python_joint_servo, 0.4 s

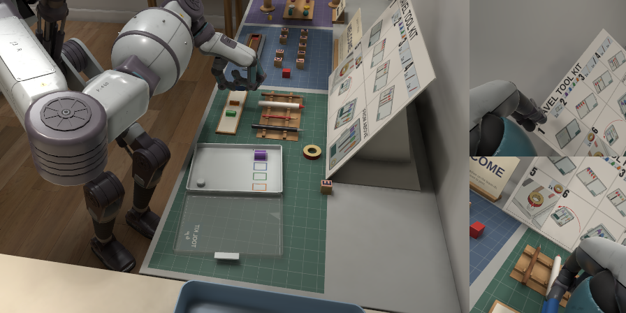R joints 108 19 -93 134 34 -93 87, 490 158 45, 6 3 -100, 90 42 7, 8, tips 24 37 133, 26 77 134, 9 54 86. L joints 87 73 -12 125 80 -104 38, 569 408 368, 0 0 -100, -100 0 0, 119, tips 21 14 152, 30 -130 154, 6 -130 154. Torso joints 349. Camera 1068 -568 643, -48 57 -66, 78 62 -3
right.servo_j([1.890, 0.331, -1.616, 2.343, 0.591, -1.622, 1.521])
right.gripper.move(0.008)
right.move_thumb(0.024, 0.037, 0.133)
right.move_index(0.026, 0.077, 0.134)
right.move_middle(0.009, 0.054, 0.086)
left.servo_j([1.512, 1.275, -0.204, 2.185, 1.393, -1.812, 0.667])
left.gripper.move(0.119)
left.move_thumb(0.021, 0.014, 0.152)
left.move_index(0.030, -0.130, 0.154)
left.move_middle(0.006, -0.130, 0.154)
torso.move(0.349)

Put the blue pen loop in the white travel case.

right.servo_j([1.911, 0.543, -1.603, 2.320, 0.592, -1.399, 1.365])
right.gripper.move(0.006)
right.move_thumb(0.024, 0.037, 0.132)
right.move_index(0.026, 0.076, 0.134)
right.move_middle(0.009, 0.054, 0.088)
left.servo_j([1.515, 1.273, -0.206, 2.185, 1.392, -1.815, 0.667])
